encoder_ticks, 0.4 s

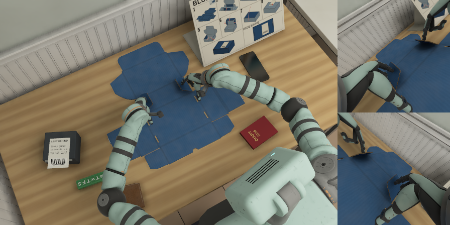R joints 62 35 -37 82 72 -82 62, 632 -99 52, -10 23 -97, 98 18 -6, 60, tips 13 -11 103, 17 88 104, 5 37 62. L joints 66 39 -46 82 75 -75 63, 633 95 53, -10 -22 -97, -98 20 6, 60, tips 13 11 103, 17 -87 104, 5 -37 62. Torso joints 196. Base. Camera 80 271 1323, 37 -18 -91, -47 -88 -2
2752,2449,1624,2985,2871,1121,2751,60,13,-11,103,17,88,104,5,37,62,2802,2493,1525,2981,2901,1191,2767,60,13,11,103,17,-87,104,5,-37,62,196,0,0,2048

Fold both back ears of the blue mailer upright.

2742,2398,1598,2944,2808,1166,2748,60,13,-10,103,13,87,104,5,36,63,2791,2438,1502,2941,2841,1228,2771,58,13,10,103,14,-82,105,5,-36,63,196,0,0,2048
